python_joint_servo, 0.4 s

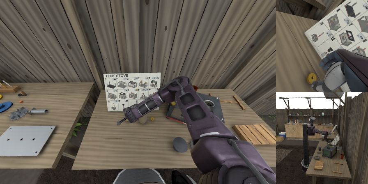R joints 83 20 -126 105 26 -59 107, 470 -7 773, 0 0 -100, 98 19 0, 38, tips 12 14 104, 18 65 105, 3 65 105, -10 65 102, -23 67 91. Torso joints 651. Base. Head -12 46. Camera 130 -18 1374, 68 -14 -72, -20 -98 0
arm.servo_j([1.442, 0.352, -2.204, 1.839, 0.451, -1.033, 1.875])
arm.gripper.move(0.038)
arm.move_thumb(0.012, 0.014, 0.104)
arm.move_index(0.018, 0.065, 0.105)
arm.move_middle(0.003, 0.065, 0.105)
arm.move_ring(-0.010, 0.065, 0.102)
arm.move_little(-0.023, 0.067, 0.091)
torso.move(0.651)
base.move(0.000, 0.000, 0.000)
head.move(-0.202, 0.801)

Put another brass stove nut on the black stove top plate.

arm.servo_j([1.422, 0.352, -2.207, 1.822, 0.426, -1.030, 1.880])
arm.move_thumb(0.013, 0.014, 0.104)
